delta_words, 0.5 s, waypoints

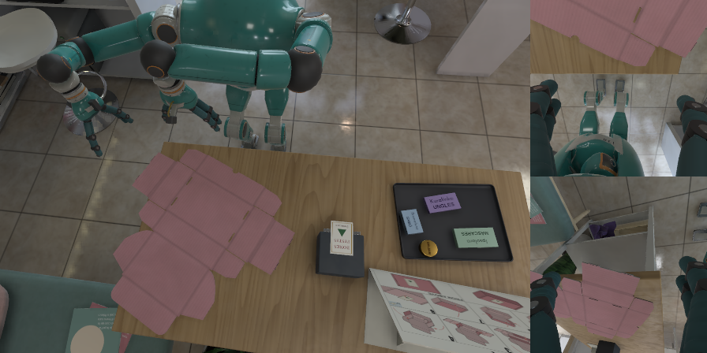R -524 786 462, 21 93 -31, 32 23 92, 126, tips 0 -75 146, 12 74 147, -12 74 147. L -243 694 445, 0 100 0, -99 0 17, 126, tips 0 75 145, 12 -74 147, -12 -74 147. Base. Camera 891, -5 93 37, 100 5 0

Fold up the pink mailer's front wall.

R right 59 up 12 near 69 tipnear 4 ccw 31 tipleft 14 L right 0
